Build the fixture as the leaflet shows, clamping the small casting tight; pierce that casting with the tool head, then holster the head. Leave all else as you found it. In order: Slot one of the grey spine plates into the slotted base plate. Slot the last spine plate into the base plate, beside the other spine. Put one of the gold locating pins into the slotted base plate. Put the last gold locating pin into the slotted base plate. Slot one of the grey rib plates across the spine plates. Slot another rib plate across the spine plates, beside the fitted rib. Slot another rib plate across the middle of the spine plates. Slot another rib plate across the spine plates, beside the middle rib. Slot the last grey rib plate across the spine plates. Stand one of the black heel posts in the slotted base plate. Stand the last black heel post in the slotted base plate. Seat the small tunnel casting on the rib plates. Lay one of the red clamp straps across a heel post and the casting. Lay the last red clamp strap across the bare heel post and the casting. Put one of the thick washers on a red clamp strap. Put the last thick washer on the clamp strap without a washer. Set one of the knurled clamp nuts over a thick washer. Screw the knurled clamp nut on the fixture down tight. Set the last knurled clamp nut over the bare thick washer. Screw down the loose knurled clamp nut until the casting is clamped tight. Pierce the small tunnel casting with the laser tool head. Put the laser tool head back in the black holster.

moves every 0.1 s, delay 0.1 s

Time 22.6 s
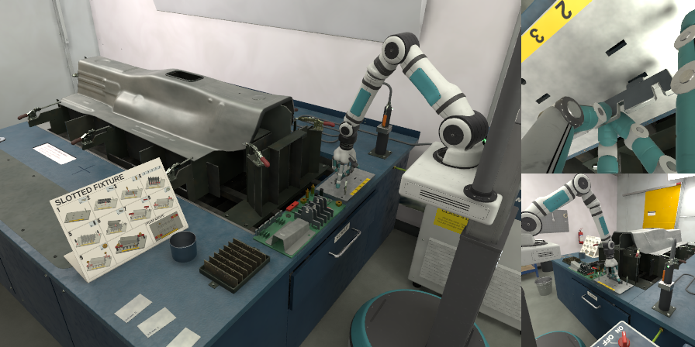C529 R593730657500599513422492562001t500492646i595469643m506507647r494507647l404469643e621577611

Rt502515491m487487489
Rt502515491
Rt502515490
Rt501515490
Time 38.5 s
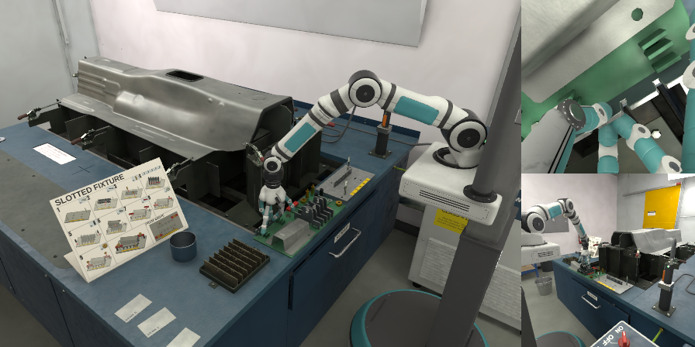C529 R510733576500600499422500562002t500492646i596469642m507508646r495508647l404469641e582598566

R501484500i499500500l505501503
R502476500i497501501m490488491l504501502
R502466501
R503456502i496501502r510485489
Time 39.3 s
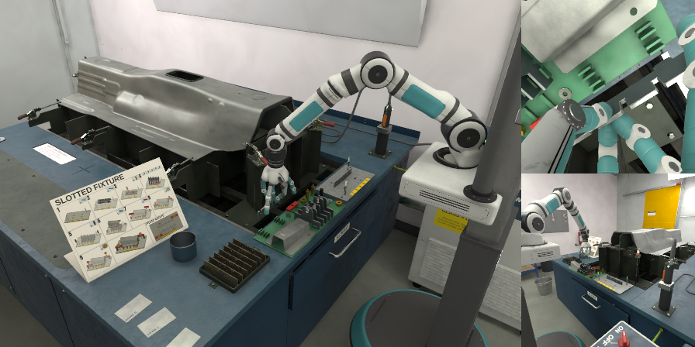C529 R514710580499600500422500562002t500492646i589471645m506508647r494507647l410471645e593579568

R542499534
R544502536
R544502537
R544502536
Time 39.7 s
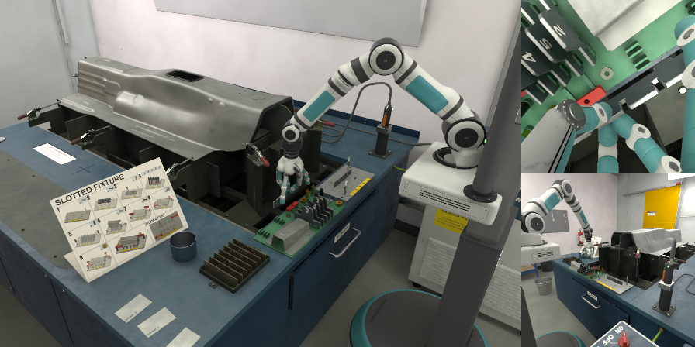C529 R529710593499600499422500562002t500492646i589471645m506508647r494507647l410471645e598573573

R545503536
R545503536
R544502537
R544502537
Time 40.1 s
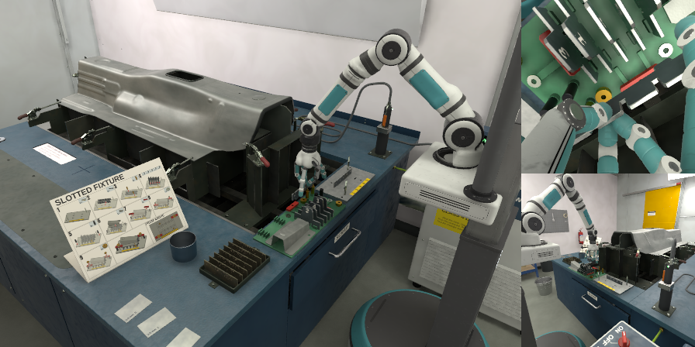C529 R548711608499600499422500562002t500492646i589471645m506508647r494507647l410471645e606569582

R544502536
R545503536
R545503536
R544502536
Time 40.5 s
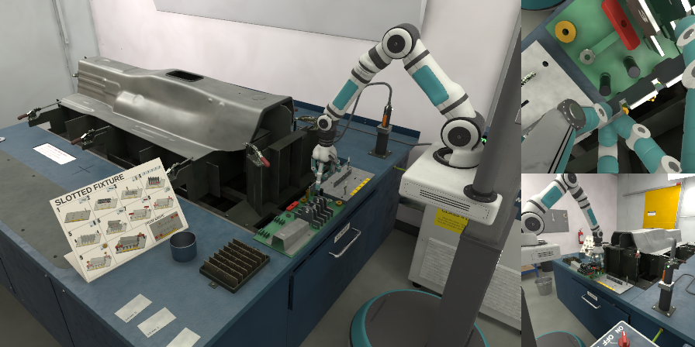C529 R567713624499600499422500562002t500492646i589471645m506508647r494507647l410471645e614566591

R544502536
R544502537
R544503536
R544503536
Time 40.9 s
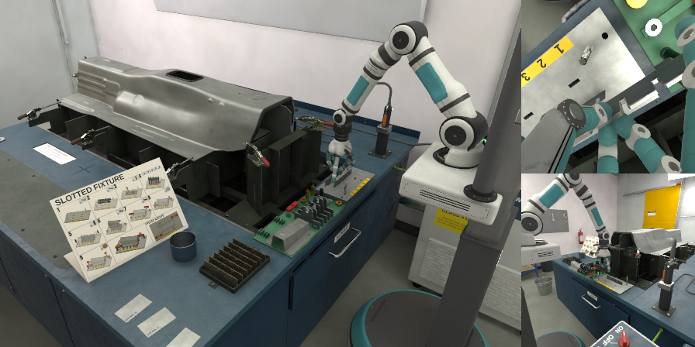C529 R586715640499600499422500562002t500492646i589471645m506508647r494507647l410471645e623566600

R541504533
R535507528
R525515520
R513525511t500516490
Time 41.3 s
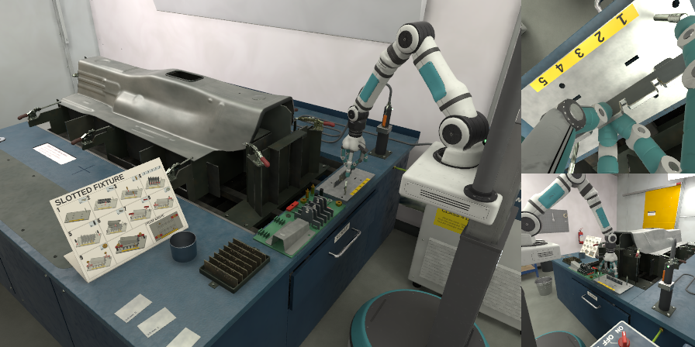C529 R603717654499600499422500562002t500492646i589471645m506508647r494507647l410471645e632568609

R505527504501500499500
R502521501
R501511499
R501503499
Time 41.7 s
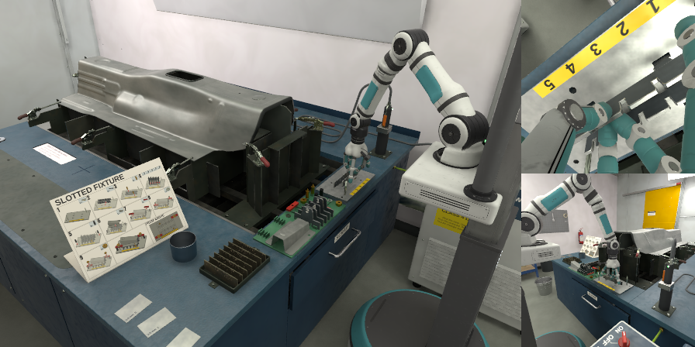C529 R607728658500600499422500562002t500492646i589471645m506508647r494507647l410471645e630575616

R500499499
hold
hold
hold
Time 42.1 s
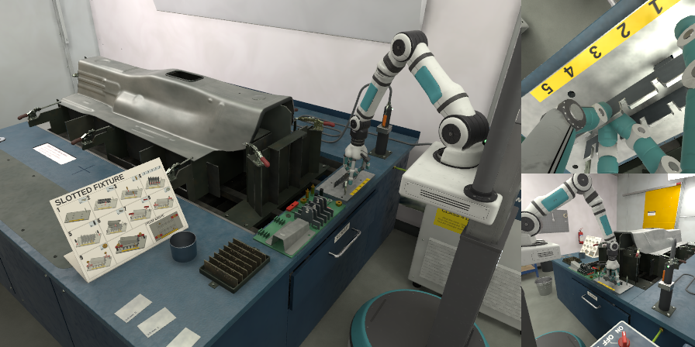C529 R607729657500600500422500562002t500492646i589471645m506508647r494507647l410471645e630576616

hold
hold
R500499500
hold
R500499499
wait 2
R501500499501500504500
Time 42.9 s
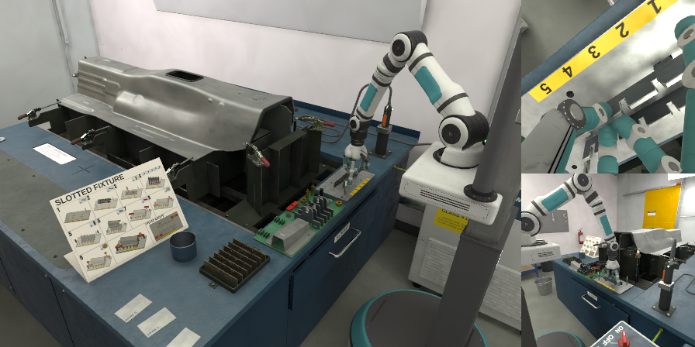C529 R606729657500600500422500562002t500492646i589471645m506508647r494507647l410471645e630576616

R501501499502500507500
R502501498502499509500
R502501499503499508500
R503500500
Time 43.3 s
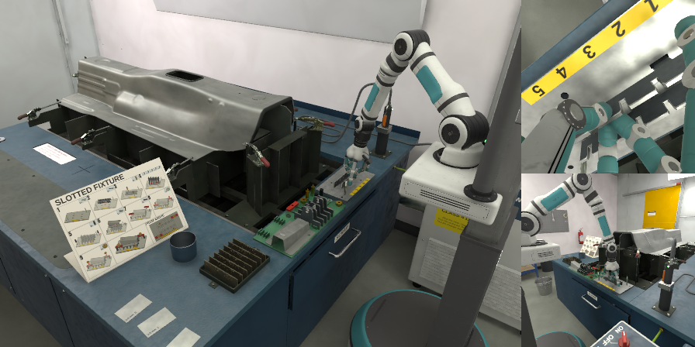C529 R606730657490599502422491561002t500492646i589471645m506508647r494507647l410471645e632576617

R502499500501500502500
R500499499500500501500
hold
hold
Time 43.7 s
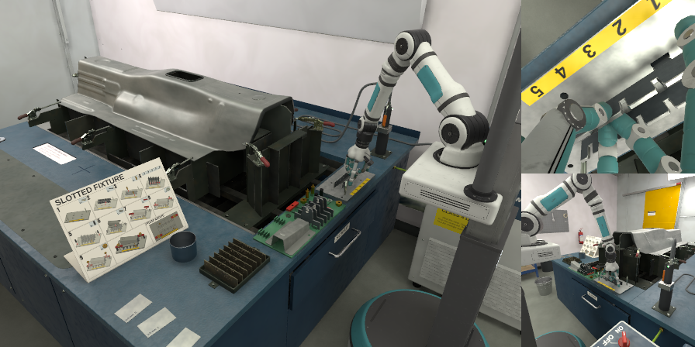C529 R606730657488599504422488561002t500492646i589471645m506508647r494507647l410471645e633575617

hold
R500498500498500498500
R500498501495500496500
R500499501494499495500
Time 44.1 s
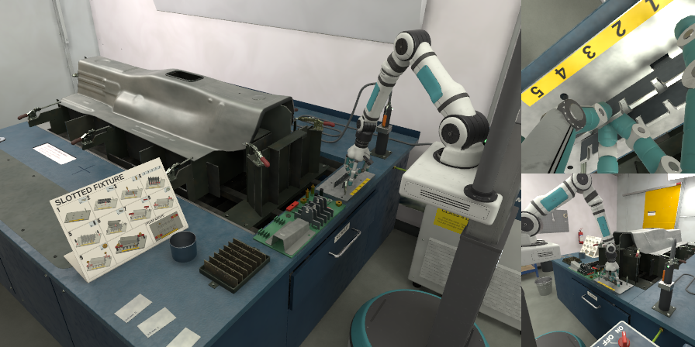C529 R606730657490599502422491561002t500492646i589471645m506508647r494507647l410471645e633576617

R500499501495499495500
Rr511485488
R501498500499500499500
hold
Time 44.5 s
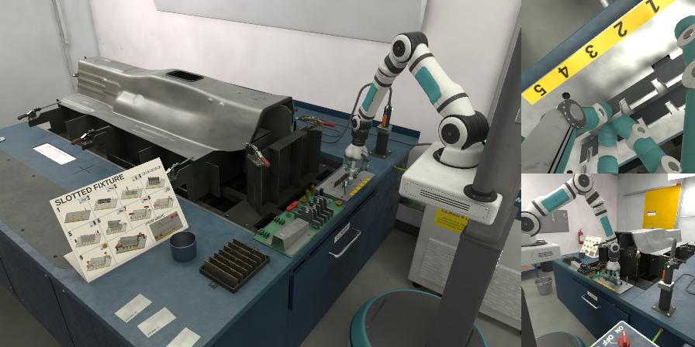C529 R606730658495600496421499561002t500492646i589471645m506508647r494507647l410471645e631577618

hold
hold
R500501499
R500502499
R500503499
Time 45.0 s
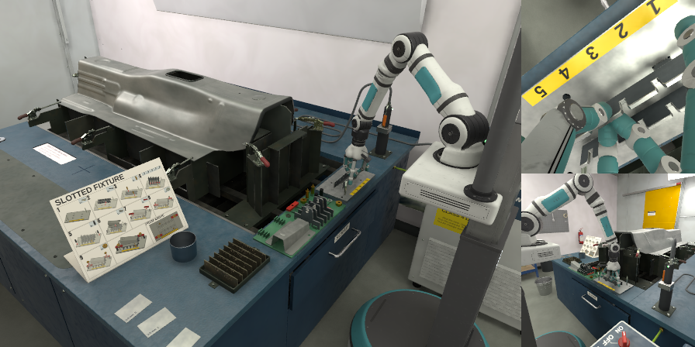C529 R606731658495600496421499561002t500492646i589471645m506508647r494507647l410471645e631578618

R500502500500500501500
R501501500
hold
hold
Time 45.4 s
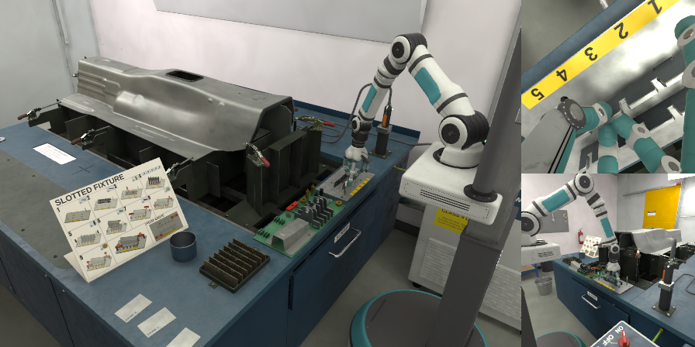C529 R606732658495600496421499561002t500492646i589471645m506508647r494507647l410471645e631579619

hold
R500502499
R500505499
R500504499
hold
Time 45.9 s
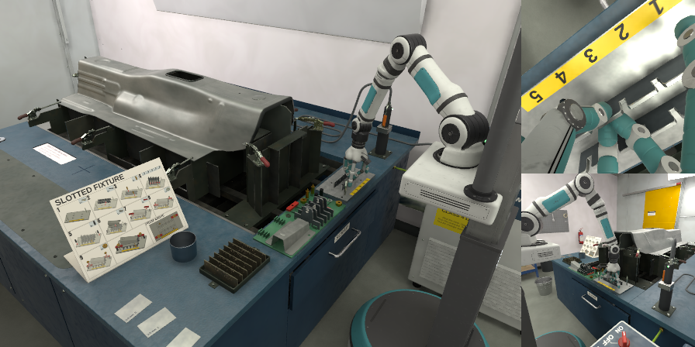C529 R606733658495600496421499561002t500492646i589471645m506508646r494507647l410471645e631580619

hold
R501501500
Rt500512493m493491494r509489492
R501500499t500504498m497497498r503496498
Rt500499500m500501500r499500500
hold
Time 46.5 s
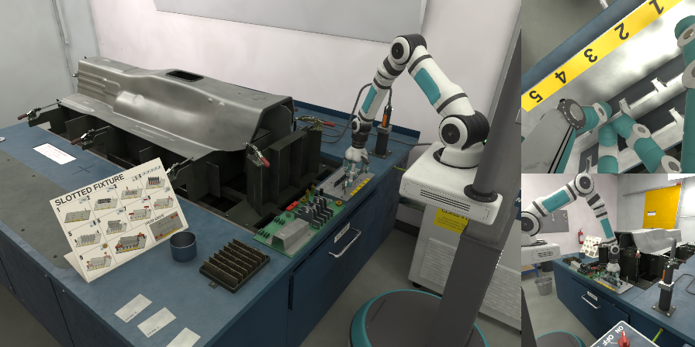C529 R606733658495600496421498561004t500491647i589471645m507508647r494508648l410471645e631580619

Rt500500499m500500499r500500499
Rt500500499m500501499r500501499
Rt500497499m502502499r499502499
Rt500494500i508498496m503504500r497505499l492498496
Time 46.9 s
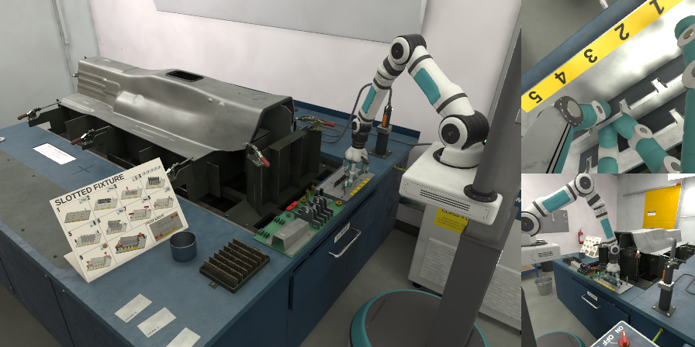C529 R606734658495600496421499561008t500489646i589471645m508510646r493510647l410471645e631580620

Rt500494500i515495491m502503500l487496492
Rt500497500i518494488r498503500l487496492
Rt500499500l488496492
Ri510497492l491497494
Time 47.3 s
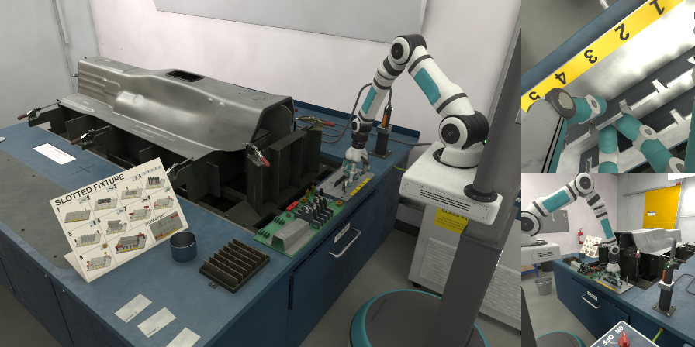C529 R606734657495600495421499561016t500484646i606465635m510513646r490513646l396466636e631580620

Rl492497494
Ri504499496l495498495
Ri502499498l497499497
R500499500
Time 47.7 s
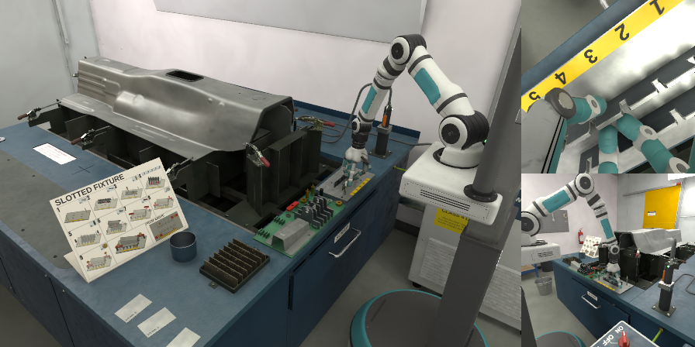C529 R606734657495600496421499561016t500484646i612464630m510513646r490513646l390464632e631580620

R500494500i501500499
R501488500
R501480499
R500474498t500498500m501502500r499502500
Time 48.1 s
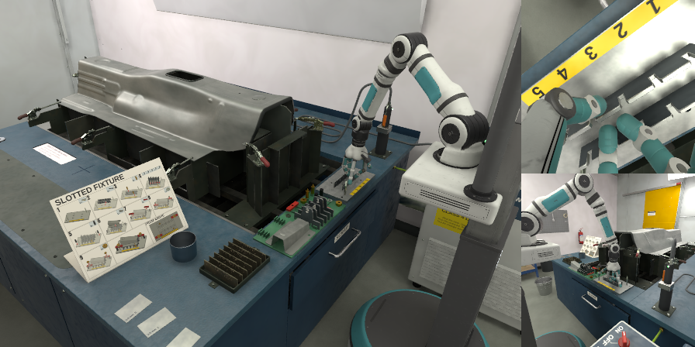C529 R606729658495600496421498561016t500484646i612464629m510513646r490513646l390464632e632577617

R497469497500501500500t500496500m502504500r498503500
R491468494500503500500
R479476486500512499500
R466487479500521498500
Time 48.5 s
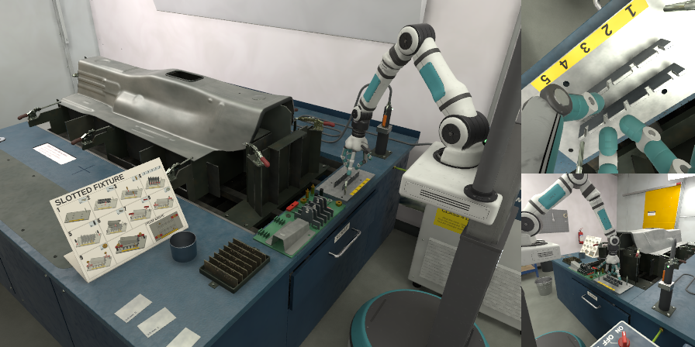C529 R601717655495600496426498567024t500480646i612464629m512516646r489516646l390464632e632568610

R457494473501526498500
R453497471501528499500
R452497470500528499500
R452498470500528499500
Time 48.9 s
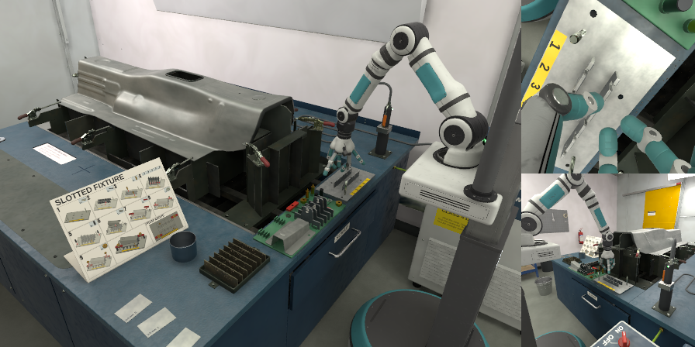C529 R584715644497600499454499589024t500480646i612464629m512517646r488516646l390464632e625567603

R452497470500528499500
R453497471500528499500
R457498474499526500500
R463498477499522500500
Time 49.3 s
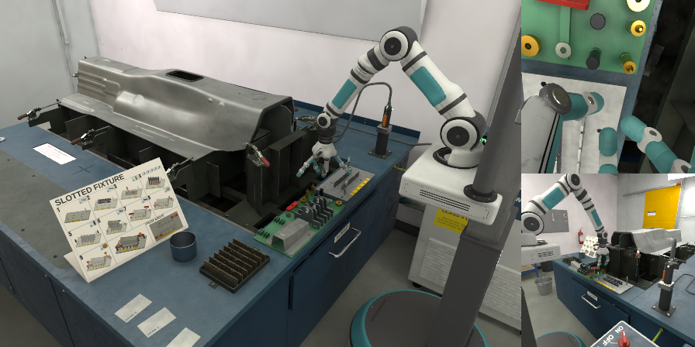C529 R563715632499600501493499600024t500480646i612464629m512517646r488516646l390464632e614570595

R474498484500516500500
R485499490500510500500
R494499496
hold
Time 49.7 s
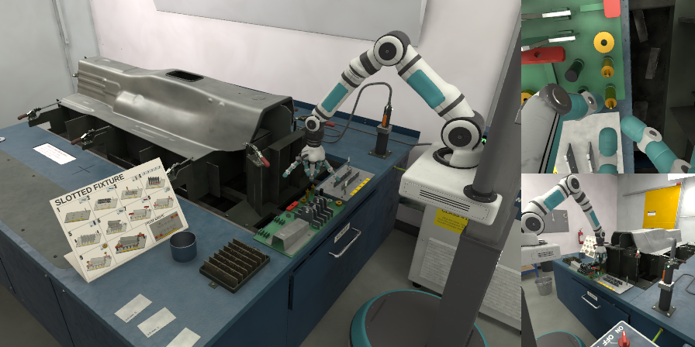C529 R553714625500600501514499599024t500480646i612464629m512517646r488516646l390464632e607572591

hold
hold
hold
R502499500500501500500
R502499501
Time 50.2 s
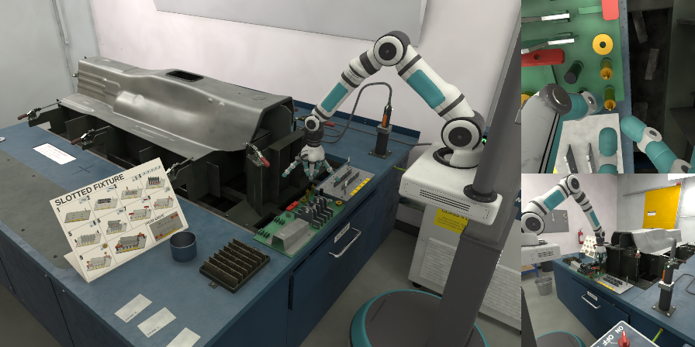C529 R553714626500600500514500599024t500480646i612464629m512517646r488516646l390464632e607572591

hold
hold
hold
R504505502
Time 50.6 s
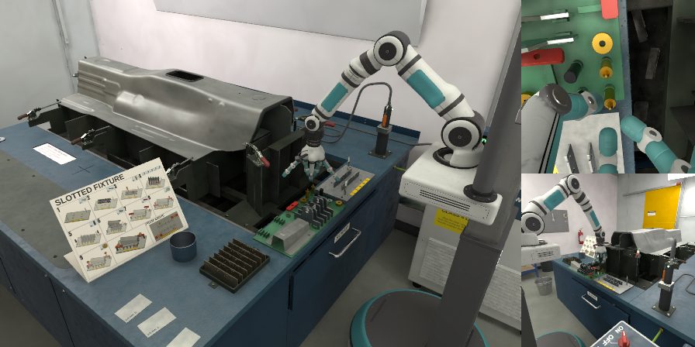C529 R553714626500600500515500599024t500480646i612464629m512517646r488516646l390464632e607572591

R506513506
R509522510499499500500
R510528511
R507527508
